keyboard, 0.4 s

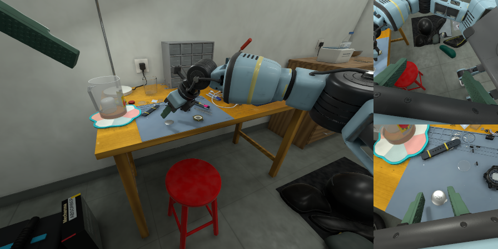R -66 257 507, -53 76 38, 58 0 81, 46. L -125 32 112, 78 60 18, 4 23 -97, 110. Camera 1048, 0 52 85, 100 0 0

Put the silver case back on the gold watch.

R> a2 f12 w2
